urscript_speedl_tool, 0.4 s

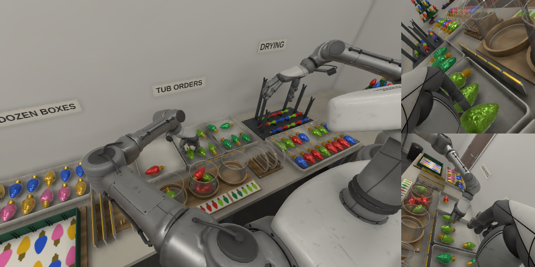R 348 371 726, -17 99 -1, -98 -17 -8, 104, tips 9 -10 133, 25 112 135, 7 113 135, -11 113 131. L -42 649 676, 0 100 0, -96 0 -29, 20, tips 14 -26 134, 17 -76 135, 7 -47 71, -11 -44 63. Base. Camera 685, 1 62 78, 100 -2 0

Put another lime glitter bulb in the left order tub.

speedl(in_tool([0.000, -0.001, 0.000, 0.00, 0.00, 0.00]), a=5) # right
rq_move(0) # right
set_thumb([0.000, 0.000, 0.000]) # right
set_index([0.000, 0.000, 0.000]) # right
set_middle([0.000, 0.000, 0.000]) # right
set_ring([0.000, 0.000, 0.000]) # right
speedl(in_tool([0.039, 0.025, -0.222, 0.00, 0.00, 0.00]), a=5) # left
rq_move(243) # left
set_thumb([0.000, 0.000, 0.000]) # left
set_index([0.000, 0.000, 0.000]) # left
set_middle([0.000, -0.004, -0.007]) # left
set_ring([0.000, -0.004, -0.003]) # left
set_base([0.000, 0.000, 0.000])
